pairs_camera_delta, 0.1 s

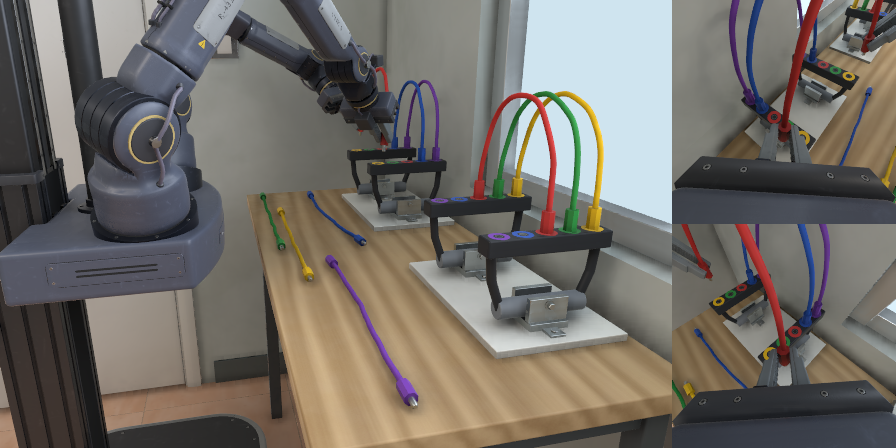R 106 -197 1177, 38 49 79, 87 9 -48, 15. L 63 -274 1432, 61 77 -20, -65 34 -67, 15. Base. Camera 376, -1 -96 -30

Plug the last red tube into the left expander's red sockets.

R: position x=+27 y=-6 z=+24 rotation rx=+7.2 ry=+2.1 rz=-2.0 grip=-15 | L: position x=+26 y=+2 z=-4 rotation rx=-6.6 ry=-2.9 rz=-4.5 grip=-15 | base forward=+0 left=+0 turn_left=+0.0
